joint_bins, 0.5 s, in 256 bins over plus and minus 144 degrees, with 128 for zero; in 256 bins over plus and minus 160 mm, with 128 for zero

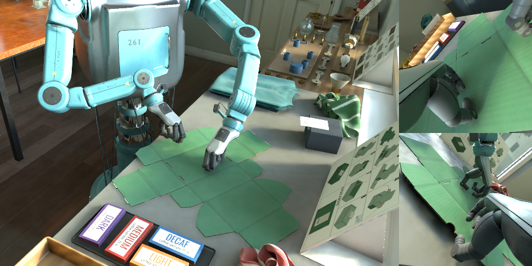R joints 36 25 -67 119 -2 -82 59, 423 -38 12, 14 3 -99, 96 23 14, 21, tips 17 21 108, 17 70 107, 6 44 74. L joints 80 13 -101 54 108 -35 -37, 585 22 -4, 1 -1 -100, -41 91 -1, 10, tips 16 -29 103, 18 -65 105, 6 -43 72. Torso joints 315. Base. Camera 1247 -520 688, -68 49 -55, 54 84 8

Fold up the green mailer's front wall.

128 129 128 130 126 129 128 30 127 126 128 128 128 128 128 128 128 128 128 128 128 128 128 128 43 128 128 128 128 128 128 128 128 128 128 128 128 128
